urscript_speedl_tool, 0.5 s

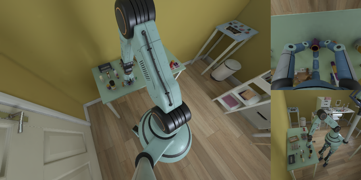R -60 715 461, 0 100 0, -99 0 13, 23, tips 0 -21 145, 16 9 145, -16 9 146. Base. Camera 744, 0 88 47, 100 0 0

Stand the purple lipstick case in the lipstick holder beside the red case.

speedl(in_tool([0.000, -0.001, -0.032, 0.00, 0.00, 0.00]), a=5)
rq_move(242)
set_thumb([0.000, 0.005, -0.002])
set_index([-0.004, -0.003, -0.002])
set_middle([0.005, -0.003, -0.003])
set_base([0.000, 0.000, 0.000])
